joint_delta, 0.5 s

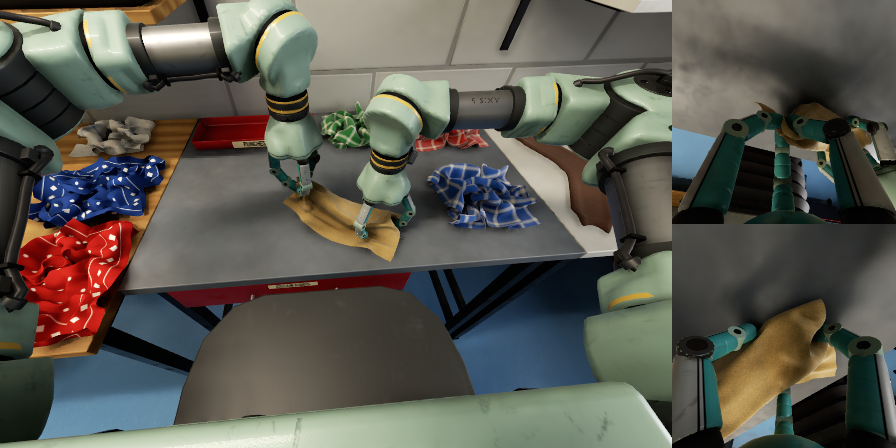R joints 98 33 -95 116 -117 105 35, 429 -120 794, 0 0 -100, -97 -25 0, 68, tips 0 -43 146, 35 20 146, -37 21 146. L joints 106 18 -93 98 -110 109 5, 467 33 870, 0 0 -100, 77 -64 0, 1, tips 0 9 143, 8 -4 144, -6 -6 143. Torso joints 178. Base. Head -5 51. Camera 101 -7 1207, 62 -5 -78, -8 -100 0

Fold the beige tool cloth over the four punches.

R498500499504496498504502t500494500i507505501m495504501 L501500501500500500500520t500479486i473515477m525517478 B500500500
